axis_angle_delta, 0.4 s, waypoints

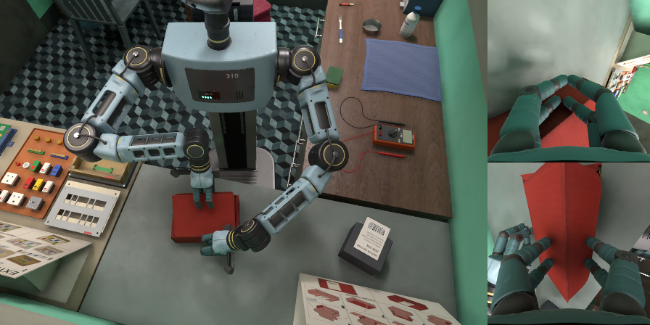R 388 -54 927, 33 1 -94, -94 -5 -33, 48, tips 19 -32 131, 19 32 131, -19 32 131, -19 -32 131. L 530 -52 857, 0 -71 -71, 7 -70 71, 0, tips 18 5 131, 19 -8 131, -19 -20 130, -19 -1 128. Base. Camera 748 105 1834, -47 -4 -88, -3 100 -3

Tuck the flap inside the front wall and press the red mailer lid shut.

right position: 1.4 0.1 -1.8; rotation: 0.05 -0.99 0.09 1.3; gripper: 4.8; thumb: 0.0 0.0 0.0; index: 0.0 0.0 0.0; middle: 0.0 0.0 0.0; ring: 0.0 0.0 0.0
left position: 0.0 0.0 0.0; rotation: 0.24 0.18 0.95 0.4; thumb: 0.0 -0.2 -0.1; index: 0.0 0.4 -0.2; middle: 0.0 0.0 0.0; ring: 0.0 0.0 0.0
base: 0.0 0.0 0.0
